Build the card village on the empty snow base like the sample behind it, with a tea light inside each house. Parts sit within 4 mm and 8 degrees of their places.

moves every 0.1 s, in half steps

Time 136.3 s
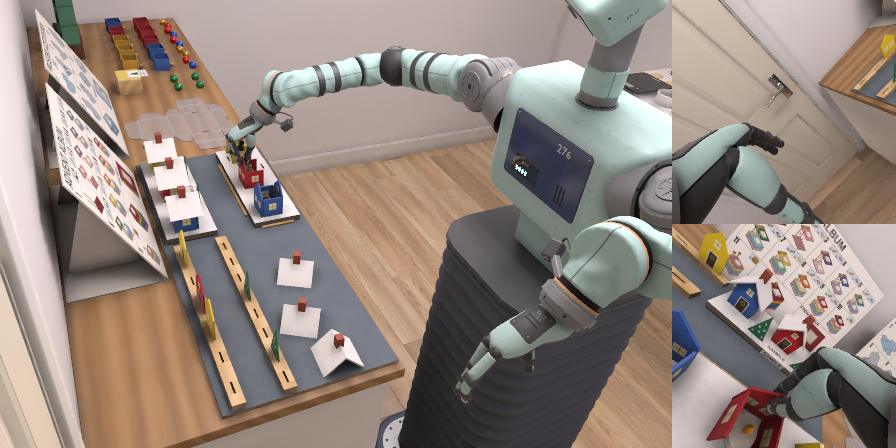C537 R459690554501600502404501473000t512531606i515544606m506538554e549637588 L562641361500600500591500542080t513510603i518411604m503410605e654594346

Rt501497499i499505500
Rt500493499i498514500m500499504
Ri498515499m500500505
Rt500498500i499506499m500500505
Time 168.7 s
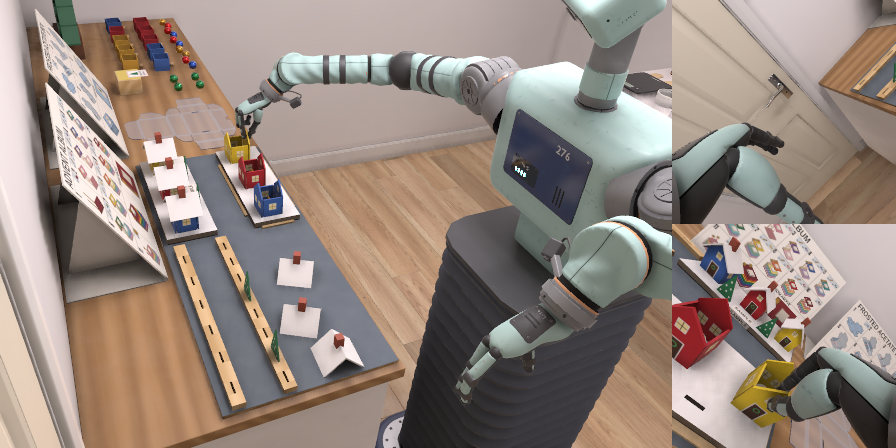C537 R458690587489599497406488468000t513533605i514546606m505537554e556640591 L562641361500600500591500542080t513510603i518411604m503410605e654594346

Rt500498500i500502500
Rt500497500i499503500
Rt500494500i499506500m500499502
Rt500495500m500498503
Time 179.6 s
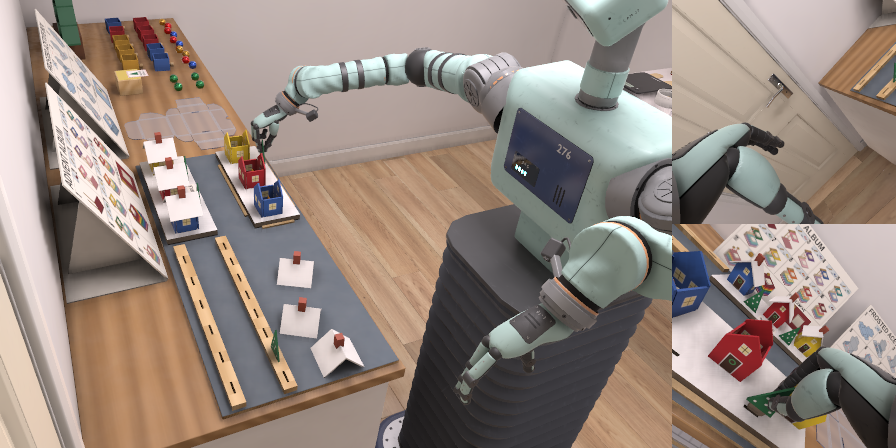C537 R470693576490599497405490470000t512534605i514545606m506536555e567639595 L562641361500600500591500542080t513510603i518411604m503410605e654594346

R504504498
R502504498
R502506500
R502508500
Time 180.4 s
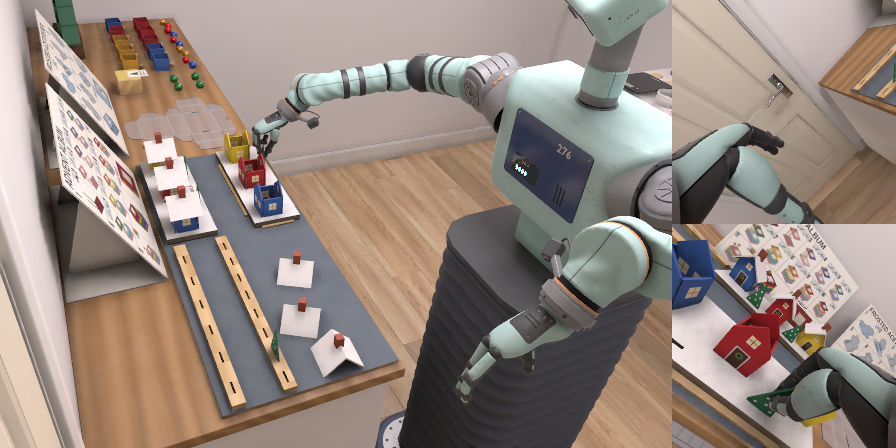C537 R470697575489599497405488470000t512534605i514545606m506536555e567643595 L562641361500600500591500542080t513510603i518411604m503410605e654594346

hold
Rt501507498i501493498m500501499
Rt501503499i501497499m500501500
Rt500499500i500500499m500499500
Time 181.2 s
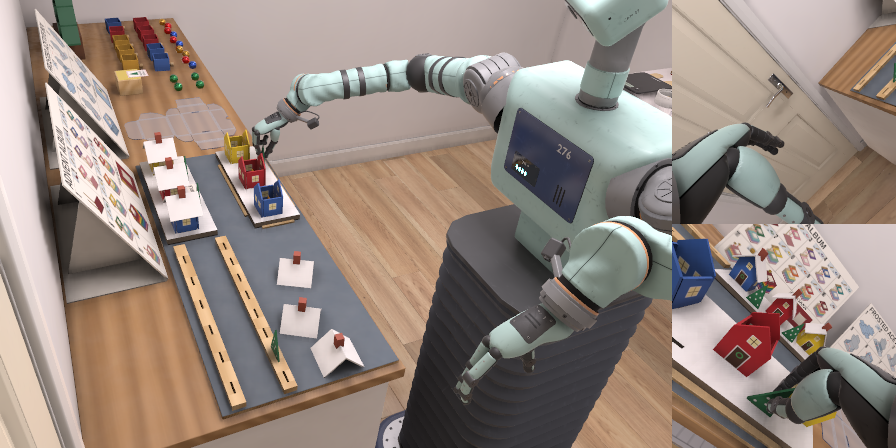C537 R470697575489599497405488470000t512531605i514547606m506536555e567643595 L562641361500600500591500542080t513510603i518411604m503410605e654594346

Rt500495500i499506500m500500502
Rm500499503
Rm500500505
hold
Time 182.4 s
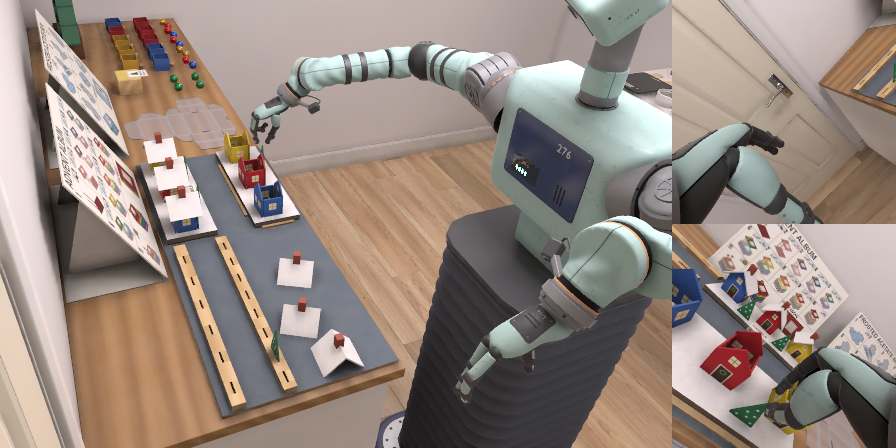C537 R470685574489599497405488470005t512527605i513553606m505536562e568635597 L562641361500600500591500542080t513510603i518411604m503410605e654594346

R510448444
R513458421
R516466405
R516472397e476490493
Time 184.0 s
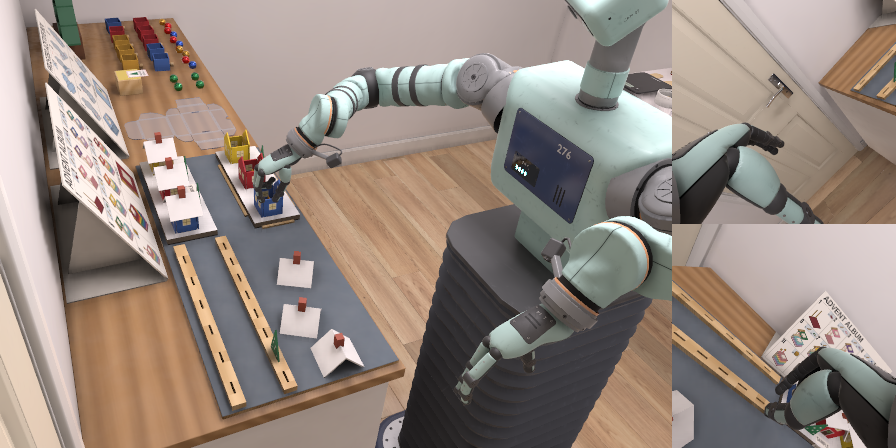C537 R482671488490599497405490470005t512527605i513553606m505536562e530645566 L562641361500600500591500542080t513510603i518411604m503410605e654594346

R517500395
R517502395
R519504395
R518506397498498500500
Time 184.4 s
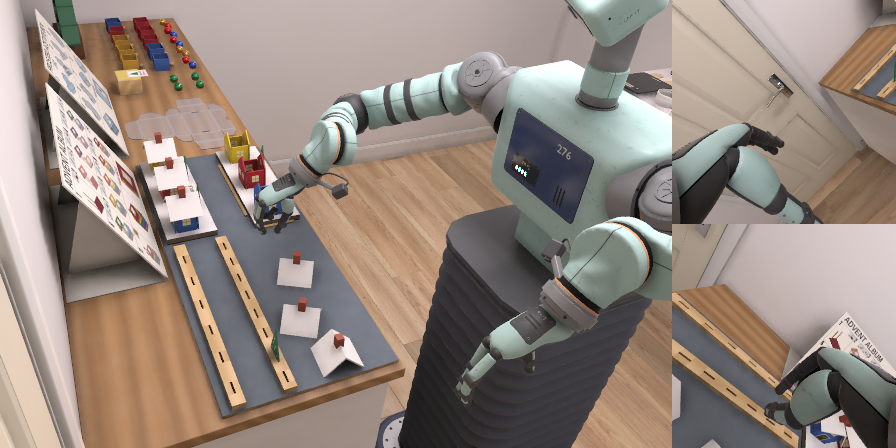C537 R485672467491600498405491470005t512527605i513553606m505536562e522651544 L562641361500600500591500542080t513510603i518411604m503410605e654594346

R518508397498498498500
R516510397
R516514399
R516520401
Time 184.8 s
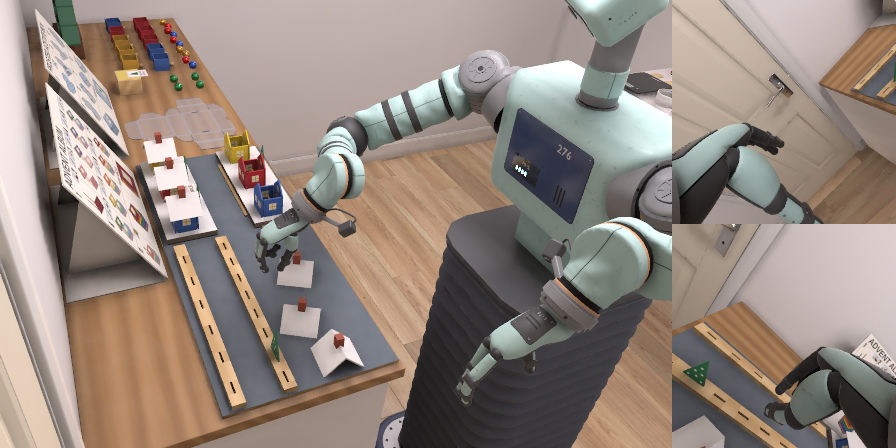C537 R488675443492600498405492469005t512527605i513553606m505536562e520653521 L562641361500600500591500542080t513510603i518411604m503410605e654594346

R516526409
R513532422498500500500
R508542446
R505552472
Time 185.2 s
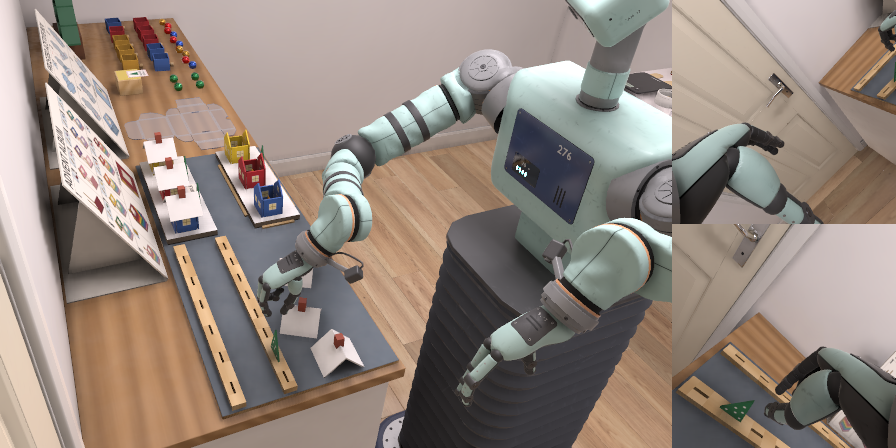C537 R491683422493600498405492470006t512527605i513553606m505536562e523654505 L562641360500600500591500542080t513510603i518411604m503410605e654594346

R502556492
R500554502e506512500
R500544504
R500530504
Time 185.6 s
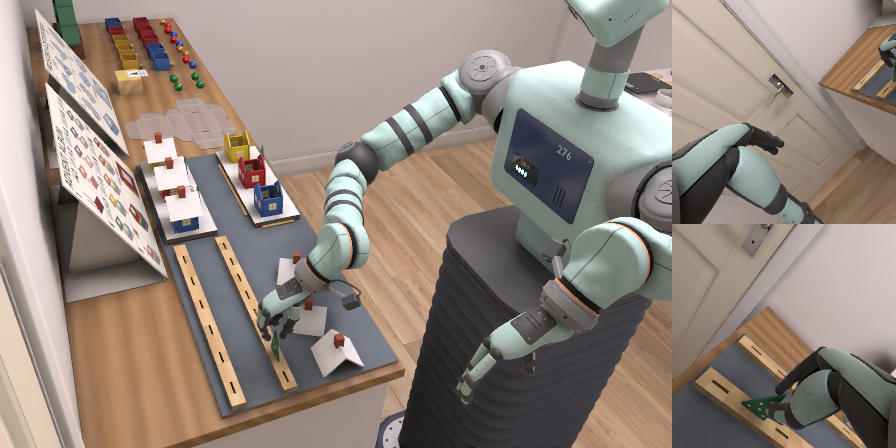C537 R491695421493600497405492470006t512527605i513553606m505536562e525657504 L562641361500600500591500542080t513510603i518411604m503410605e654594346

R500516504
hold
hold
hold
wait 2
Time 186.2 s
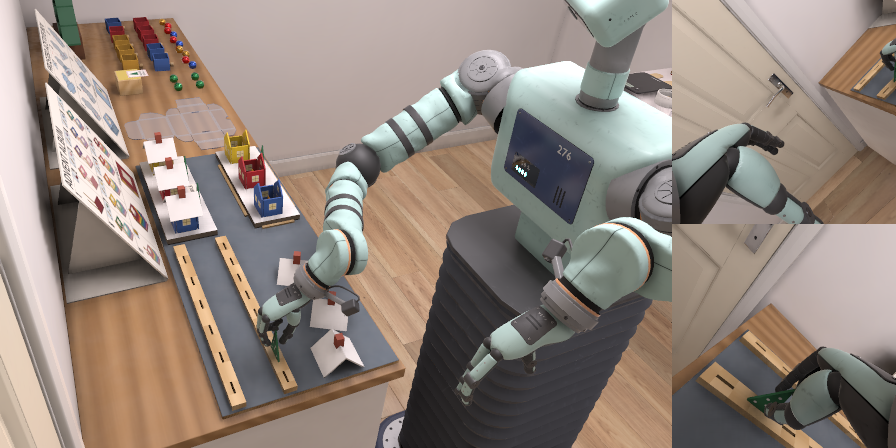C537 R491698421493600497405492470006t512527605i513553606m505536562e526657505 L562641360500600500591500542080t513510603i518411604m503410605e654594346

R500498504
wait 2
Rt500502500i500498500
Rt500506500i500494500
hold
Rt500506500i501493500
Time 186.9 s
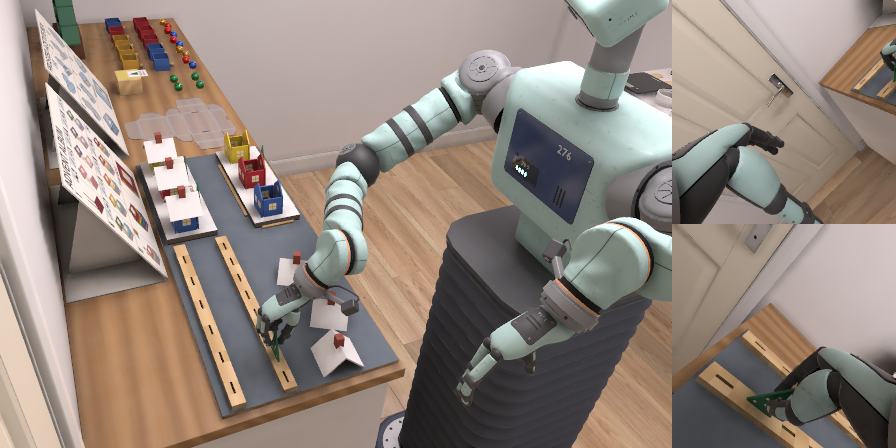C537 R491698421493600497405492470000t512531605i513549606m505536562e526657505 L562641360500600500591500542080t513510603i518411604m503410605e654594346

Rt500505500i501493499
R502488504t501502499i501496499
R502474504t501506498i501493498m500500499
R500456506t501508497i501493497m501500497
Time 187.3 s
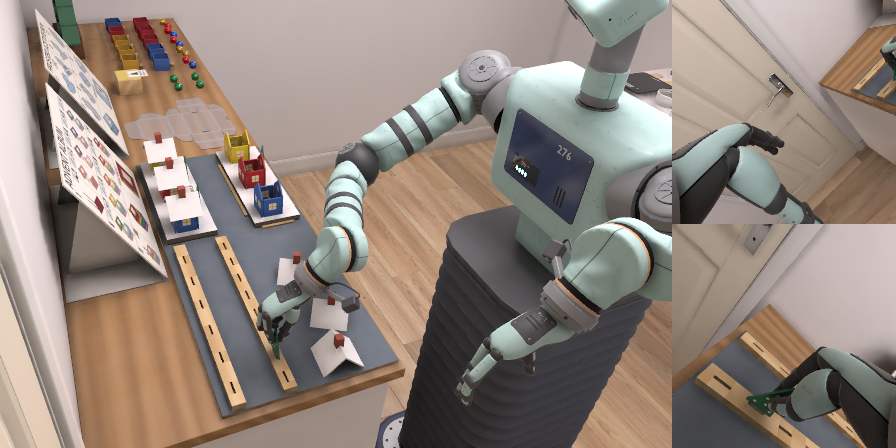C537 R491696421492600497405492470000t513533605i514545606m505536562e525657505 L562641360500600500591500542080t513510603i518411604m503410605e654594346

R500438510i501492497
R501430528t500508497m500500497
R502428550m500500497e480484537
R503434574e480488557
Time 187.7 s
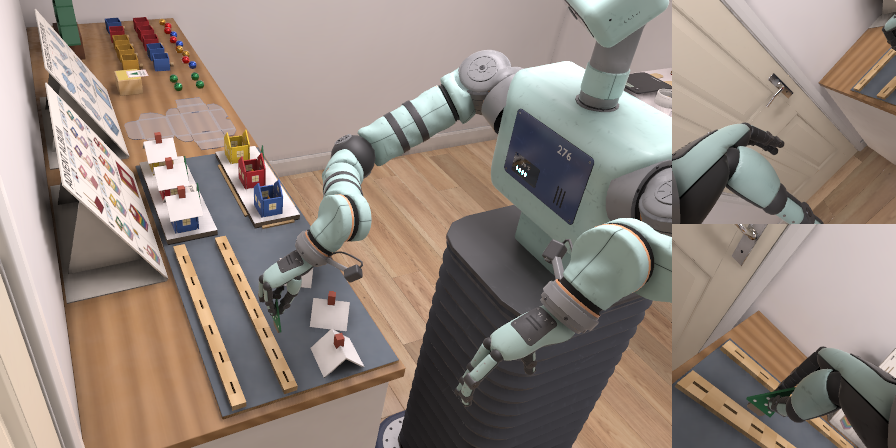C537 R491681427492600497405492470000t512534604i514545606m505536558e522654510 L562641360500600500591500542080t513510603i518411604m503410605e654594346

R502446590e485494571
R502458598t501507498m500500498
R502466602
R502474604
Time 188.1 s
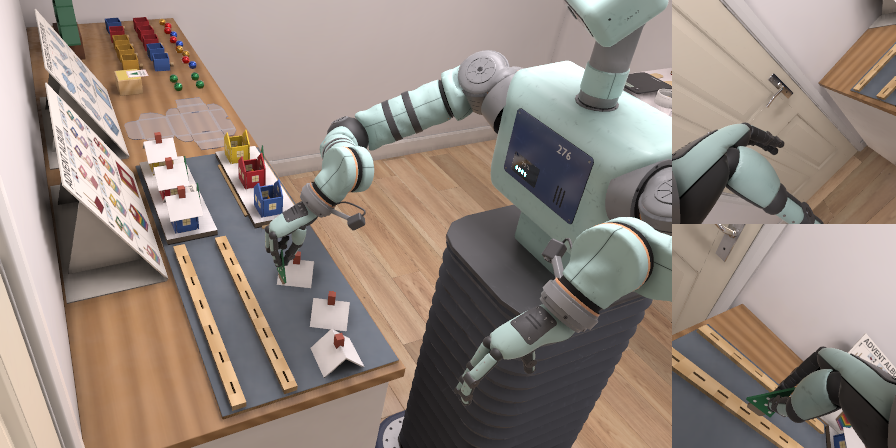C537 R492672447492600496405491469000t512533604i514545606m505536556e520653528 L562641361500600500591500542080t513510603i518411604m503410605e654594346

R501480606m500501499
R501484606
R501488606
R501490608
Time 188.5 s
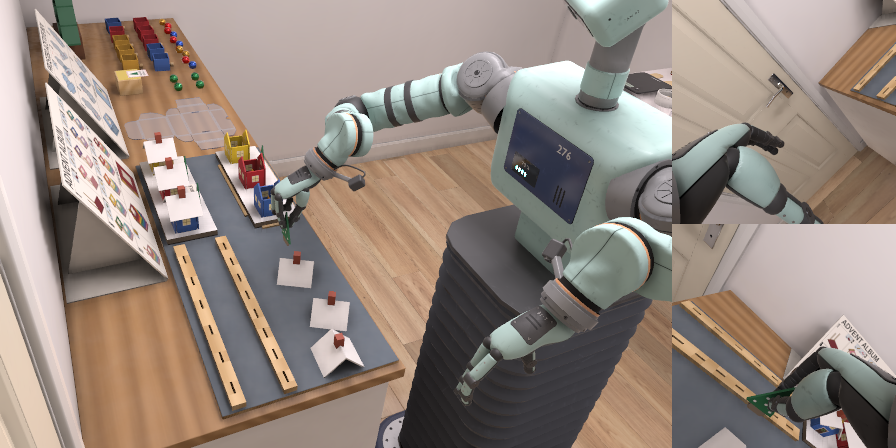C537 R492669467492600496405491469000t512533604i514545606m505537555e524651550 L562641361500600500591500542080t513510603i518411604m503410605e654594346

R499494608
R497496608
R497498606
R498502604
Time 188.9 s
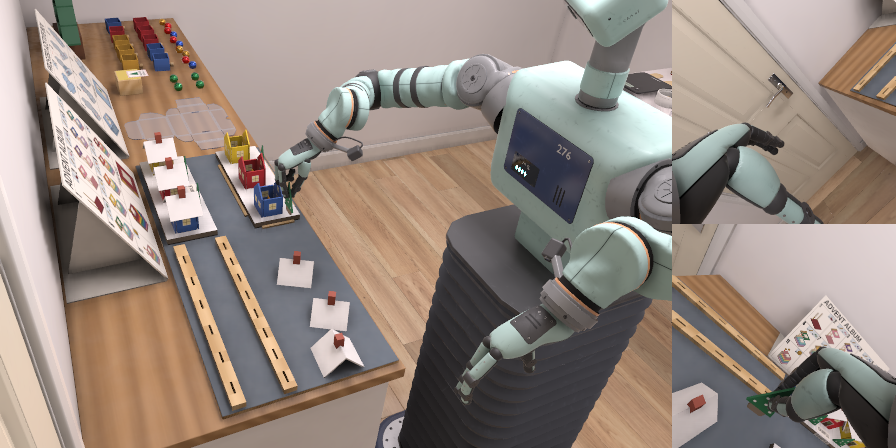C537 R491668493492600496405492469000t512533604i514545606m505537555e535644573 L562641361500600500591500542080t513510603i518411604m503410605e654594346

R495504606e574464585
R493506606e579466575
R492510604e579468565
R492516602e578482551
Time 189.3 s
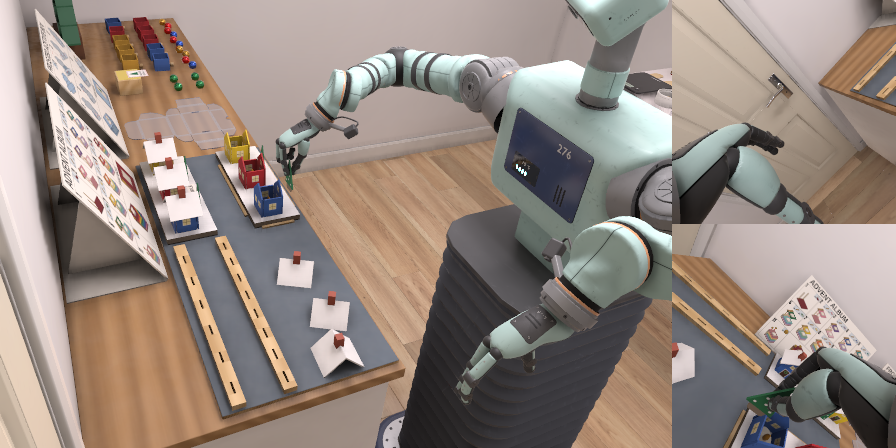C537 R490669514493600496405492469000t512533604i514545606m505537555e552636590 L562641361500600500591500542080t513510603i518411604m503410605e654594346

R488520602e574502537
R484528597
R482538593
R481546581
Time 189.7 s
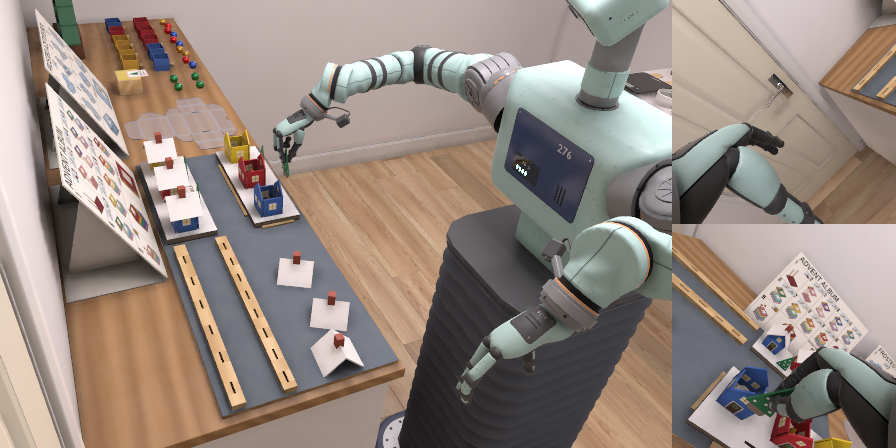C537 R487675535493600496405492469000t512533604i514545606m505537555e567638596 L562641361500600500591500542080t513510603i518411604m503410605e654594346

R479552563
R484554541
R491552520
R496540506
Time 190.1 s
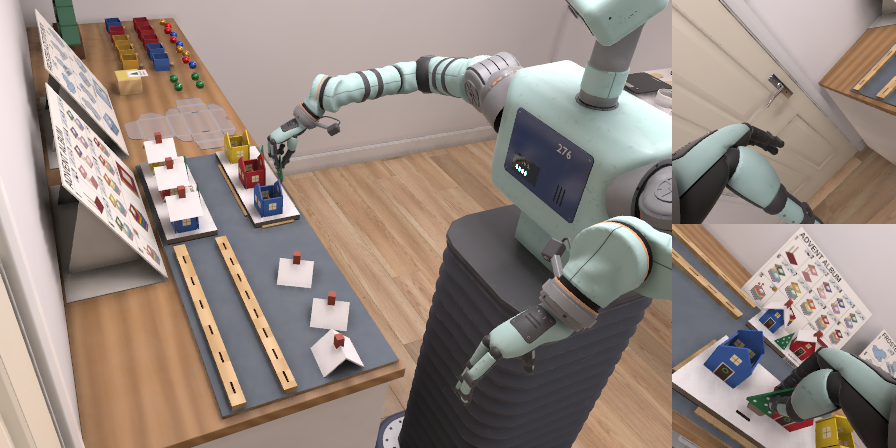C537 R483687548493600497405492469000t512533604i514545606m505537555e571644595 L562641361500600500591500542080t513510603i518411604m503410605e654594346

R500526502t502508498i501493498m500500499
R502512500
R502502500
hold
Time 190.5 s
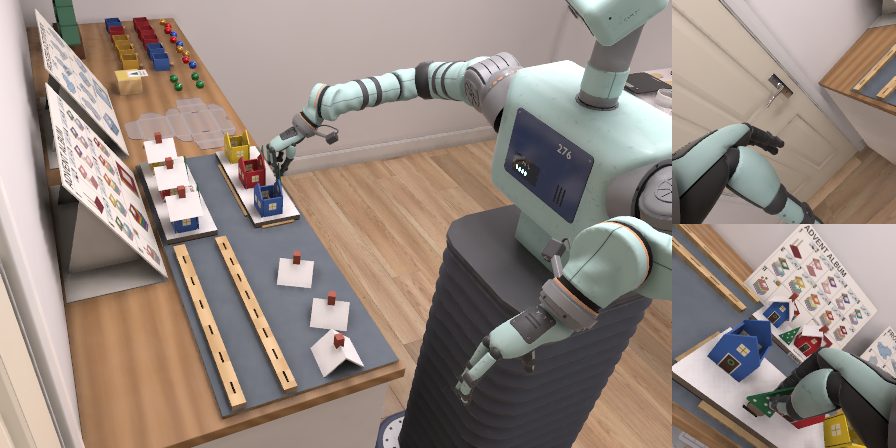C537 R482692548493600497405492470000t513534605i514545606m505537554e571647594 L562641361500600500591500542080t513510603i518411604m503410605e654594346

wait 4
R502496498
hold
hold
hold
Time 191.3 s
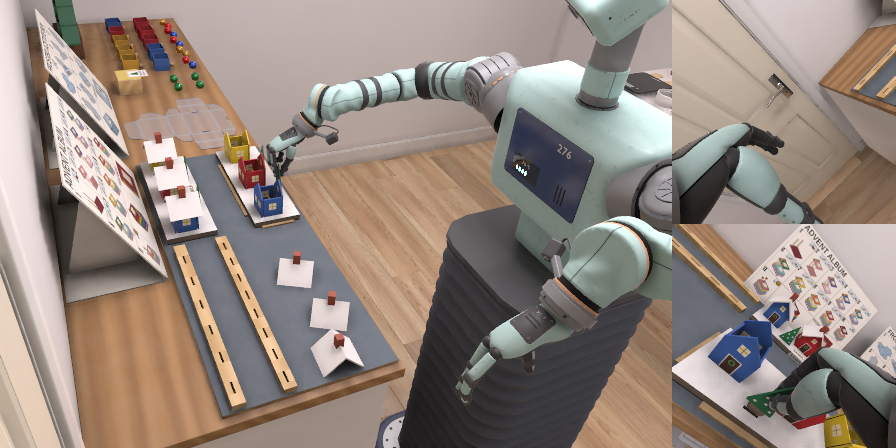C537 R482692548493600497405492470000t513534605i514545606m505537554e571647594 L562641361500600500591500542080t513510603i518411604m503410605e654594346

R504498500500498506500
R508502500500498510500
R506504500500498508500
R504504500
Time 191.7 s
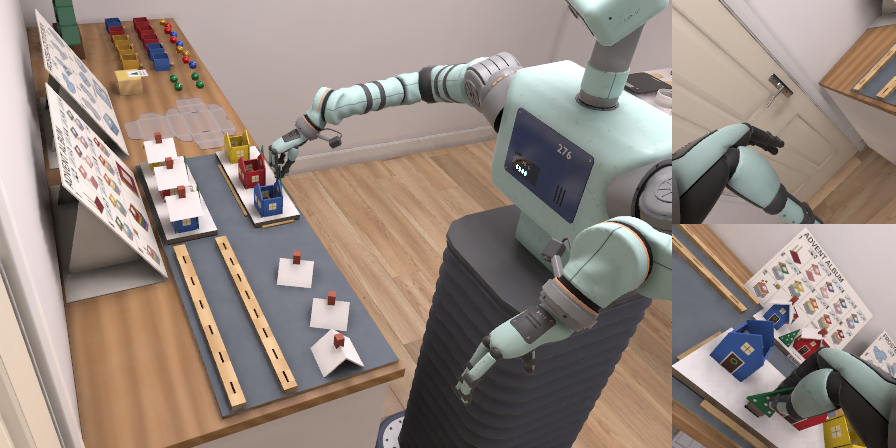C537 R483693548488599497406487468000t513534605i514545606m505537554e573649594 L562641361500600500591500542080t513510603i518411604m503410605e654594346

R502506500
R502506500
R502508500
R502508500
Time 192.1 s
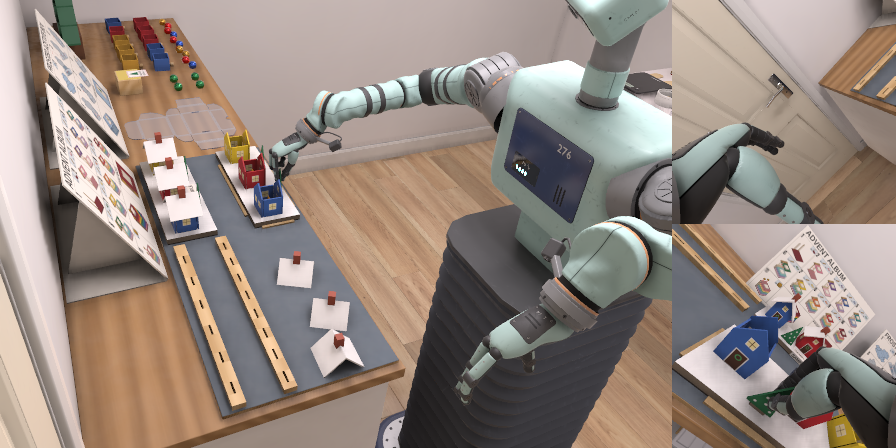C537 R483696548488599497406487468000t513534605i514545606m505537554e574650593 L562641361500600500591500542080t513510603i518411604m503410605e654594346

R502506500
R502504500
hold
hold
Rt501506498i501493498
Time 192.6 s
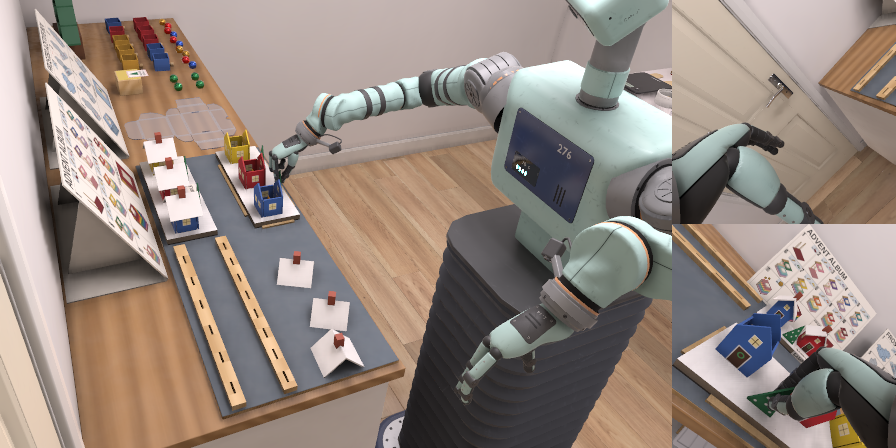C537 R483697548488599497406487468000t513534605i514545606m505537554e574651593 L562641361500600500591500542080t513510603i518411604m503410605e654594346

Rt500503499i500497499
Rt500499500i500501500
Rt500499500
Rt501499500i500503500
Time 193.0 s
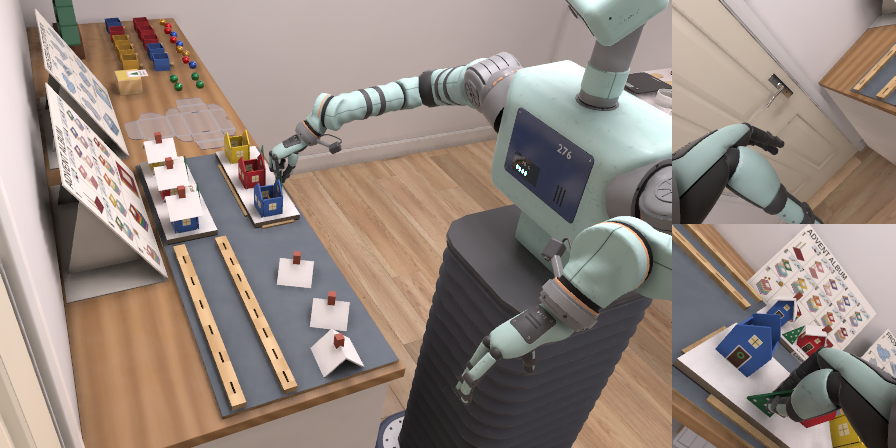C537 R483697548488599497406487468000t512532605i514545606m505537554e574651593 L562641361500600500591500542080t513510603i518411604m503410605e654594346

Rt501499499i500504500
Rt501496500i499508500
Rt500490499i498514498m500499504
Rt500489500i499516499m500499506
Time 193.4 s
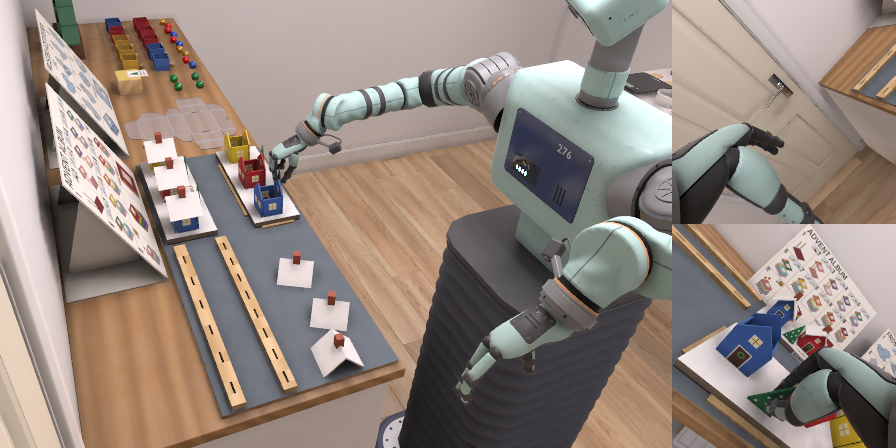C537 R483697548488599497406487468001t513529605i513548606m505537554e574651593 L562641361500600500591500542080t513510603i518411604m503410605e654594346

Ri500509500m500500504
Rt500496500i500503500m500500502
Rt500499500i500499500m500500503
hold
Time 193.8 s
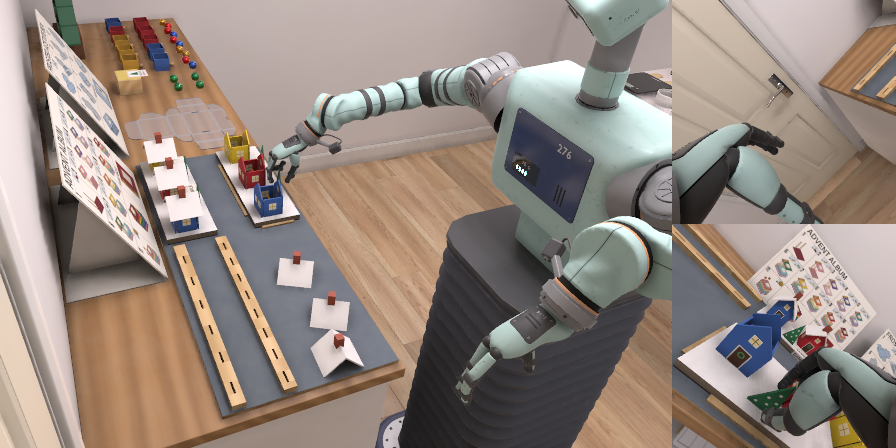C537 R483697548488599497406487468015t513520605i513559605m505536560e574651593 L562641361500600500591500542080t513510603i518411604m503410605e654594346

R502486500
R502470500
R502456500
R502446500m500500501
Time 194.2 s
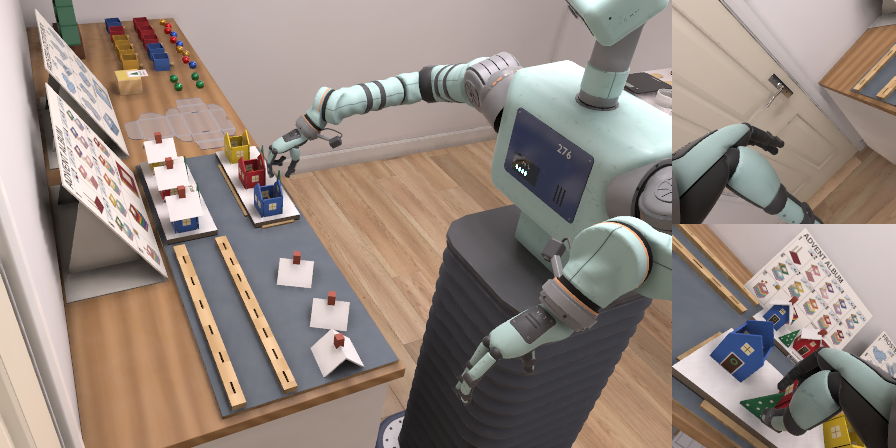C537 R483692548487599497406487468015t513520605i513559605m505536562e573648594 L562641361500600500591500542080t513510603i518411604m503410605e654594346

R502446492
R507452478500502500500e490486504
R512462454500506498500
R515470431500510498500
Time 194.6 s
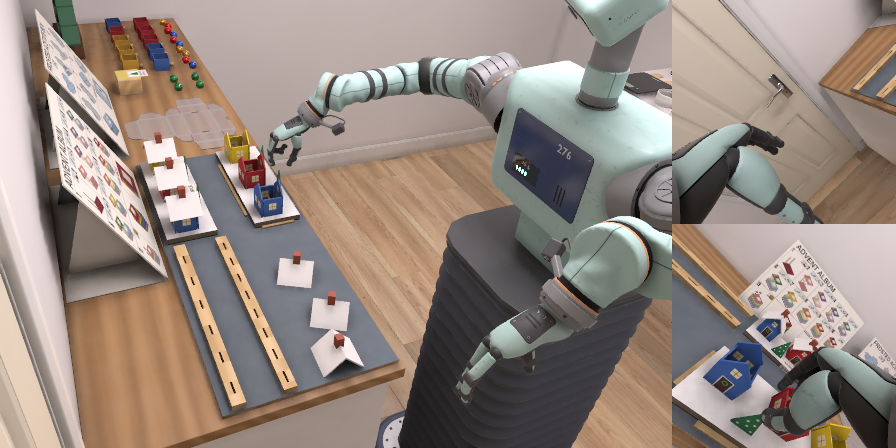C537 R484682542488599497405488470015t513520605i513559605m505536562e570644595 L562641361500600500591500542080t513510603i518411604m503410605e654594346

R518478413502512496500
R522484403500516494500
R522488399500518494500e426524455
R522492397500516494500e423536439
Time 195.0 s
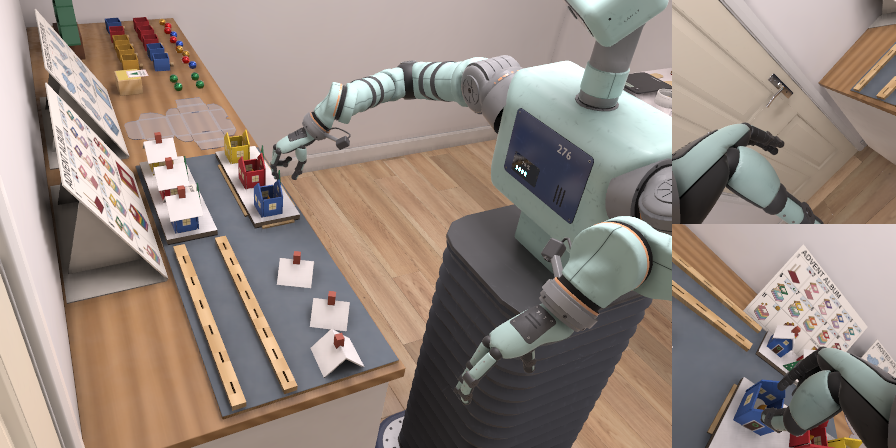C537 R488679522491600500402491482015t513520605i513559605m505536562e556647588 L562641361500600500591500542080t513510603i518411604m503410605e654594346

R522496397498516494500e423542425
R524500397498518494500
R524504399500518494500
R522508401500516494500
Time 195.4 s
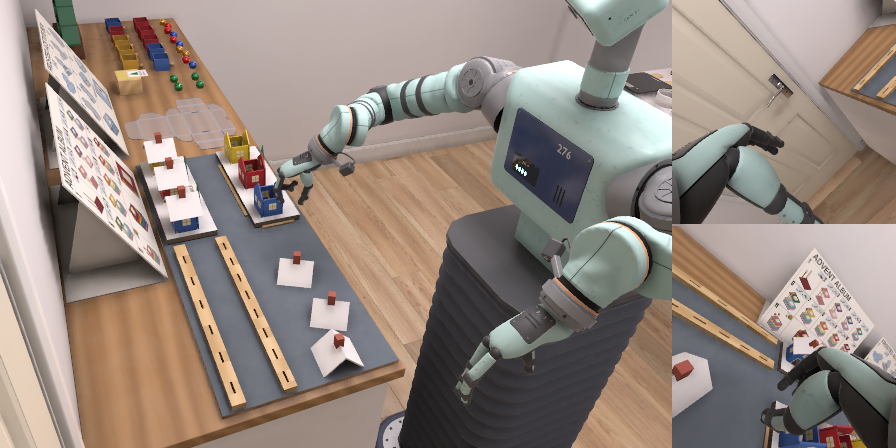C537 R493680499496600500400496495015t513520605i513559605m505536562e540657569 L562641361500600500591500542080t513510603i518411604m503410605e654594346

R522512407498514494500
R520518417498514496500
R517526437500510498500
R512532458500506498500
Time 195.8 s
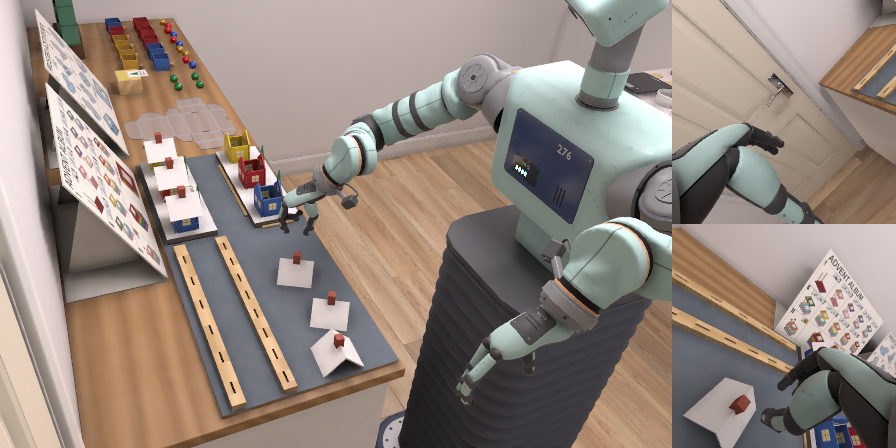C537 R497685480499600501400499504015t513520605i513559605m505536562e533665549 L562641360500600500591500542080t513510603i518411604m503410605e654594346

R507530480
R502524496
R502514502
hold
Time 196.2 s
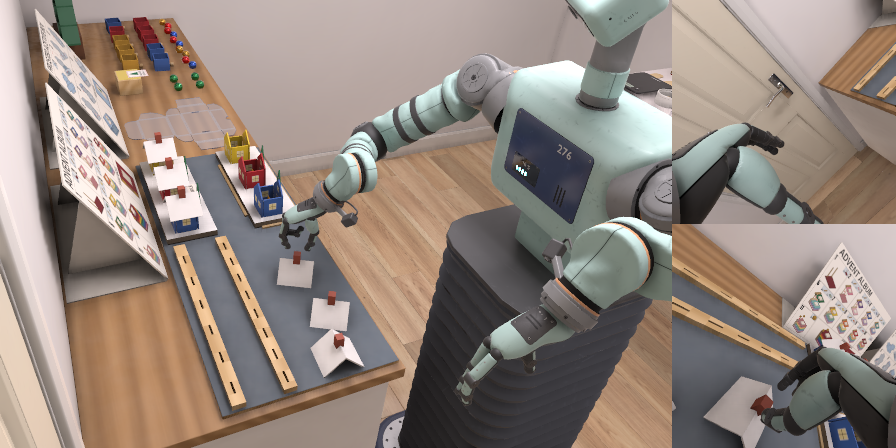C537 R497690477500600501400500506015t513520605i513559605m505536562e534667547 L562641361500600500591500542080t513510603i518411604m503410605e654594346

hold
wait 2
R500496504
R500498504
hold
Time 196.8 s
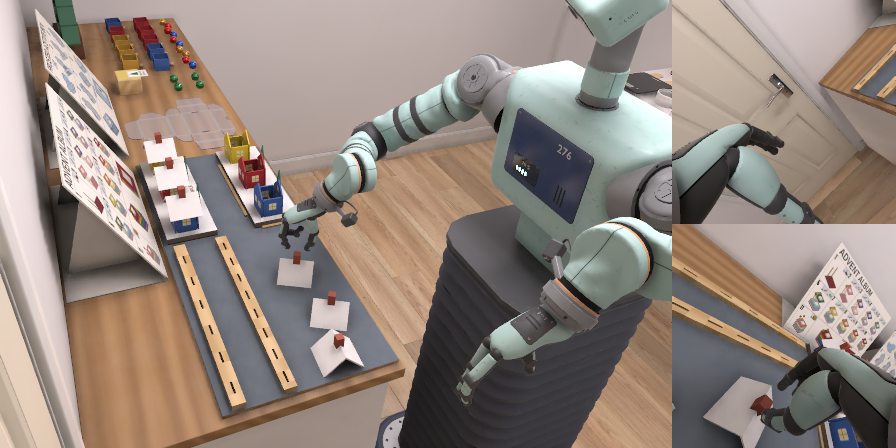C537 R497690478500600501400500505015t513520605i513559605m505536562e534667547 L562641361500600500591500542080t513510603i518411604m503410605e654594346

hold
R502506502
R502514502498502500500
R502518502
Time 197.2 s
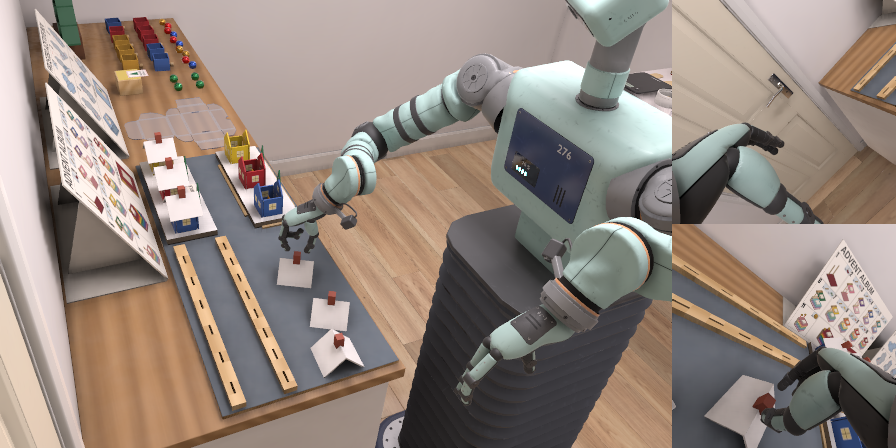C537 R497692478500600500400500506015t513520605i513559605m505536562e535667548 L562641361500600500591500542080t513510603i518411604m503410605e654594346

R502520502
R502516502
R502510502
hold
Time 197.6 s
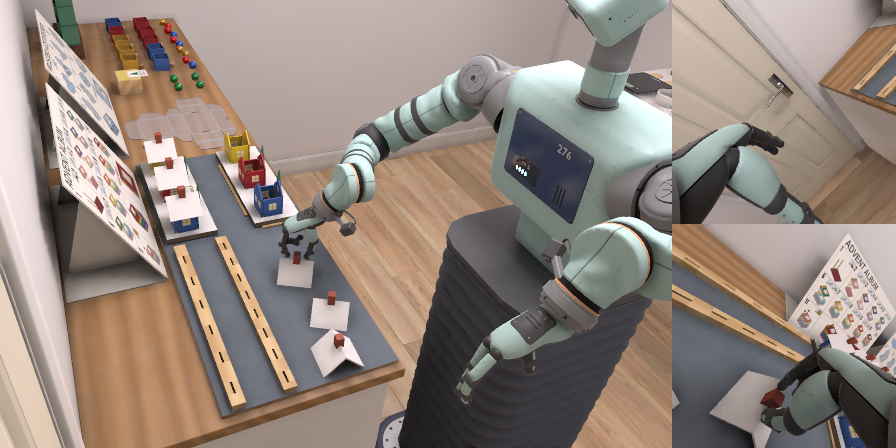C537 R497696478500600500400500506015t513520605i513559605m505536562e536668548 L562641361500600500591500542080t513510603i518411604m503410605e654594346

hold
hold
Rt500505500i500495500
hold
Rt500505500i500495500
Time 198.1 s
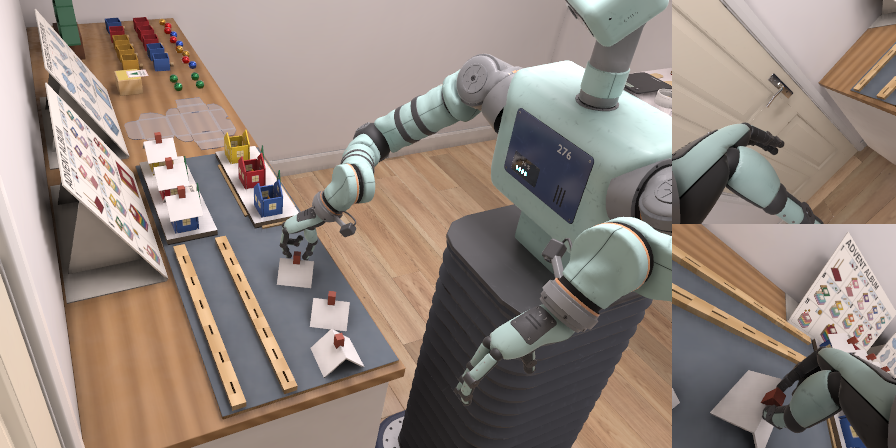C537 R497696478500600500400500506009t513524605i513555605m506536562e536668549 L562641361500600500591500542080t513510603i518411604m503410605e654594346

Rt500504500i500495500
Rt500504500i500495500
Rt500504500i501494500
Rt500505500i501494500
